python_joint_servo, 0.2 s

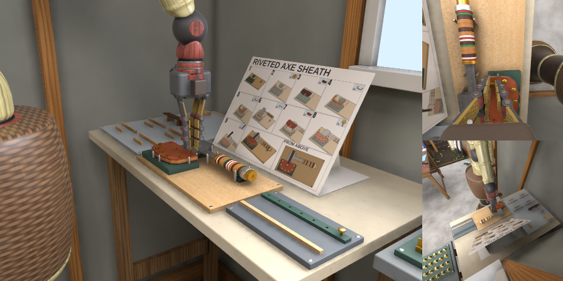R joints 14 10 40 102 0 28 80, 485 -113 68, -1 0 -100, -100 6 1, 10. Torso joints 284. Base. Camera -28 -859 371, 58 75 -32, 79 -61 0
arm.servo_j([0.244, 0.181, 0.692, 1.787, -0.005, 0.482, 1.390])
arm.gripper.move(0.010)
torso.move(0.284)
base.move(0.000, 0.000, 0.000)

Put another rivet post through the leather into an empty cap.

arm.servo_j([0.247, 0.200, 0.698, 1.776, 0.001, 0.476, 1.383])
arm.gripper.move(0.008)
